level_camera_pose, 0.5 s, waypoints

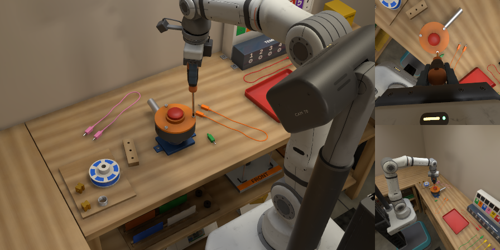R 36 799 991, 0 100 1, 13 -1 99, 32. Base. Camera 1920, 2 71 71, 100 -2 0
R509700498500600501513499599032 B500500500

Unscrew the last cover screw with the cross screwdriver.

R509701497500600500429499571022
